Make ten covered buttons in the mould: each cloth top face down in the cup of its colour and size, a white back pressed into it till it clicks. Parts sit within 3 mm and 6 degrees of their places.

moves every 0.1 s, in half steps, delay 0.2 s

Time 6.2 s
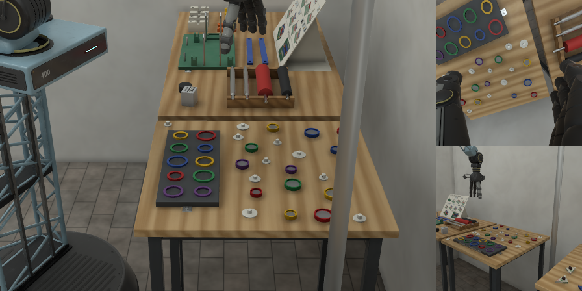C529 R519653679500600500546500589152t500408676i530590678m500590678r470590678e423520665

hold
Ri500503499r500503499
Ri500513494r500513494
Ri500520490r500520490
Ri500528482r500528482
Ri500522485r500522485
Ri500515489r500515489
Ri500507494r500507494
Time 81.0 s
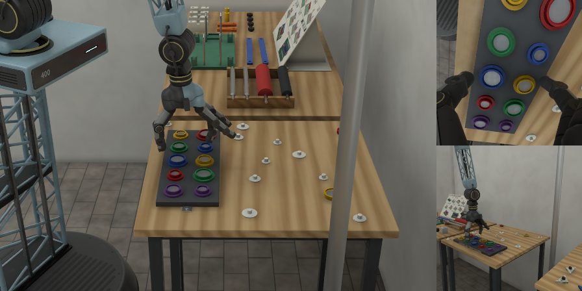C529 R482716643506600501597494522108t500429676i530625657m500560678r470622659e443536648

R525502523500488500500t500509500m500488495
R528500526500488500500t500509500m500488490
R529500528500488500500t500509499m500489485
R529500528500486500500t500510500m500490487
R529502528501486499500t500510499m500490491
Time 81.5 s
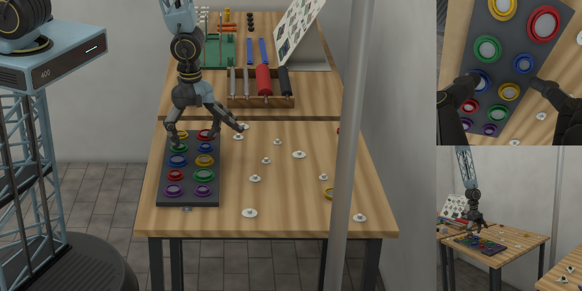C529 R488717649505600502594494533077t500441676i530625657m500541671r470622659e446538651

R530502529501486499500t500510495m500490496
R532502531500484500500t500511490m500491499
R532500531499484499500t500511486
R530500529499484499500t500510486m500495500
R532500528500486500500t500510491m500495500
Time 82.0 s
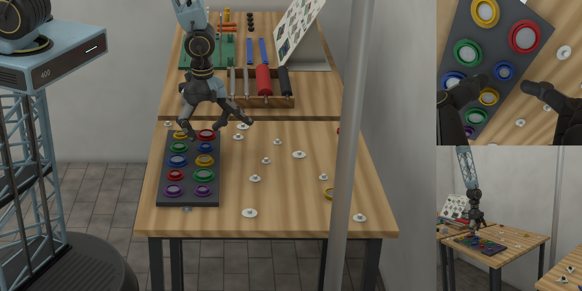C529 R497717658505600503588494546043t500459667i530625657m500525660r470622659e450540656

R533502529500486500500t500508495
R533502529501486499500t500507499
R530500529501486499500t500506500
R529500528500486500500t500506501
R529500528500486500500e514508517
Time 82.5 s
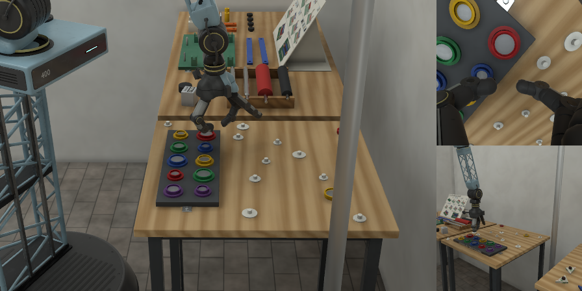C529 R504717665505600503582494556028t500470657i530625657m500521660r470622659e453542658

R528502526500486500500t500505500
R525500523500488500500t500500499m500498499
R523502522500488500500t500500499i500496503r500501499
R523500522501490499500t500502500i500500501m500500499r500503497
R522502520501490499500t500501500i500499501m500499499r500502498
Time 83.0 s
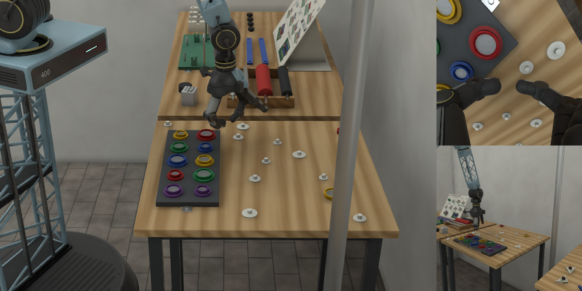C529 R511717671504600504575494566021t500475658i530625657m500520660r470622659e456545662

R519500518500492500500i500498502r500501499
R516500517500492500500i500501499m500501500r500503497
R514500515500492500500t500502500m500501501r500505496
R514502512500494500500
R511506509500496500500
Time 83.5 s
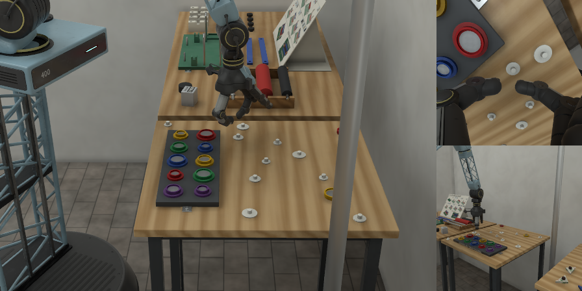C529 R517718677504600504569494572020t500476658i530623658m500520659r470621660e459547663

R508508509500496500500r500501499
R504508504
R503508503
R501514501
R500518500
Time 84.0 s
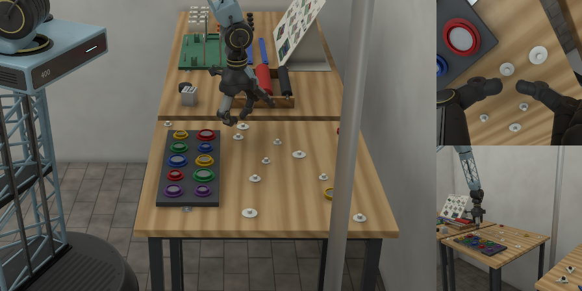C529 R519719678504600504567494574019t500478658i530624657m500520660r470625657e461549664

R499522499
R500524500
R500526500
R500526500
R499526499
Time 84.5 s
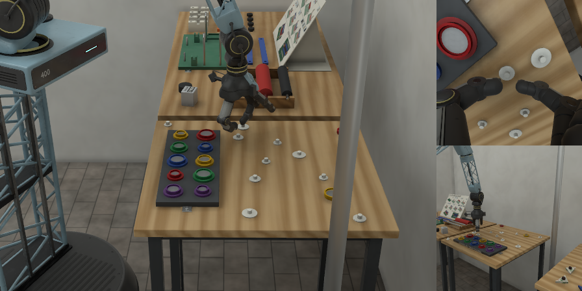C529 R519725679504600504567494574019t500478658i530624657m500520660r470625657e464552664

R500522500
R500516500
R500512500
hold
hold
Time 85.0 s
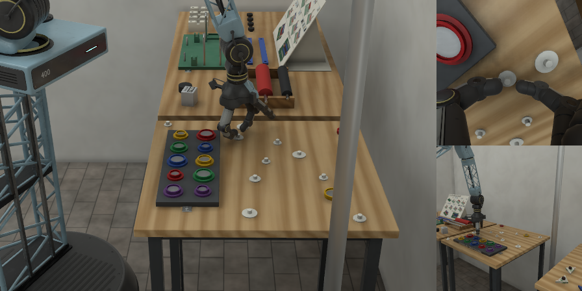C529 R519731678504600504567494574019t500478658i530624657m500520660r470625657e468557665

hold
hold
R499506501t500501500m500498500
R497510500501498499500t500504500m500495500
R499508499
Rt500504500m500495500
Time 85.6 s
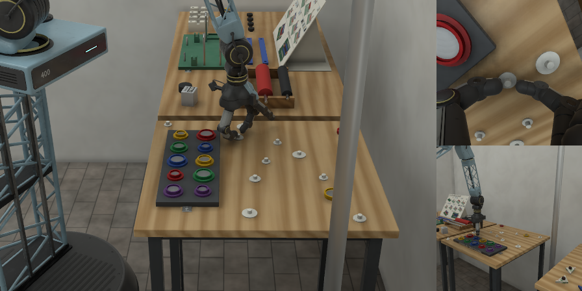C529 R519732679504600505566494575016t500479658i530624657m500518660r470625657e468558664

R500500500t500504500m500495500
Rm500495500
Rt500499500m500498500
Rt500499500i500498502m500499499r500498502
Ri500496504r500496504
R500498500t500502499i500495504m500498498
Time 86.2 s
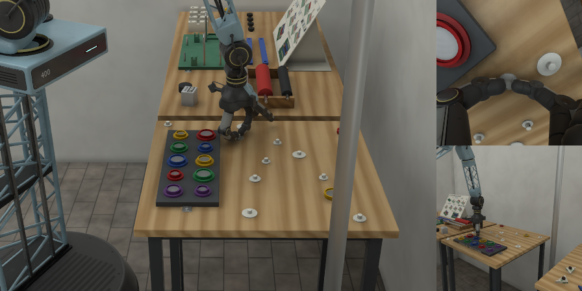C529 R519732678504600505566493575007t500483658i530624657m500513661r470625657e468558664

R500482500i500494505m500498499
R497466500500502500500i500495504r500498502
R486452494500506500500
R471452484500514500500i500498502
R448464472500524500500
